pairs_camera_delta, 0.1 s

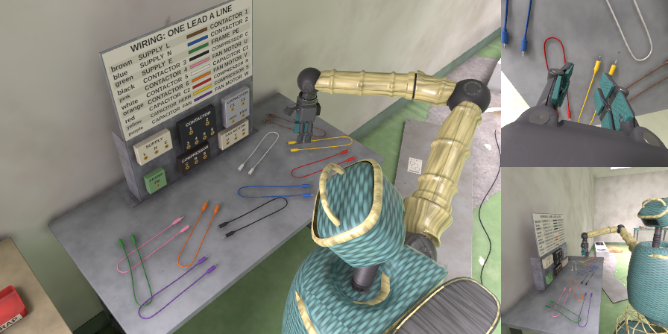R 191 -122 1620, -3 71 70, -13 -70 70, 48. Base. Camera 1193, 0 -70 -72

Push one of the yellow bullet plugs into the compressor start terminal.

position x=-2 y=-19 z=+55 rotation rx=+1.0 ry=-1.1 rz=-1.1
